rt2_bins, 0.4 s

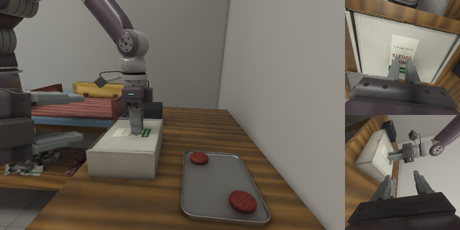R 473 -92 170, 48 86 -14, 7 12 99, 60. L 540 95 82, 3 0 -100, -4 100 0, 19. Base. Camera 667 -399 284, -5 95 -30, 100 7 4

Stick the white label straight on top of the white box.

0 128 128 129 128 128 129 93 110 127 128 128 128 128 202 128 128 128
